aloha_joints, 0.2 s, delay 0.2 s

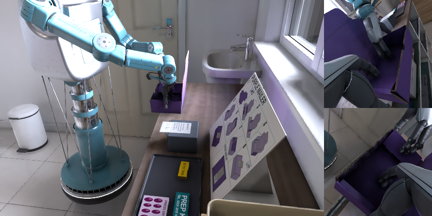R joints 61 -4 -58 28 66 -68 -76, 525 -40 30, 5 -28 -96, -15 95 -28, 87, tips 15 -4 124, 20 99 124, 4 96 125. L joints 15 27 -27 102 38 -53 -11, 458 140 58, 9 -11 -99, -77 62 -14, 78, tips 15 -2 125, 21 -93 126, 5 -95 125. Torso joints 355. Base. Camera 870 -1091 586, -30 84 -46, 95 32 -4
[0.254, 0.465, -0.476, 1.773, 0.660, -0.927, -0.200, 0.81, 0.015, -0.002, 0.125, 0.021, -0.093, 0.126, 0.005, -0.095, 0.125, 1.067, -0.076, -1.016, 0.495, 1.148, -1.190, -1.334, 0.90, 0.015, -0.004, 0.124, 0.020, 0.099, 0.124, 0.004, 0.096, 0.125, 0.355, 0.000, 0.000, 0.000]

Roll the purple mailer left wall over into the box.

[0.307, 0.456, -0.509, 1.720, 0.675, -0.927, -0.256, 0.27, 0.016, -0.026, 0.122, 0.021, -0.074, 0.124, 0.004, -0.078, 0.124, 1.070, -0.119, -1.044, 0.398, 1.114, -1.160, -1.347, 0.89, 0.015, -0.003, 0.124, 0.021, 0.097, 0.125, 0.004, 0.097, 0.125, 0.354, 0.000, 0.000, 0.000]
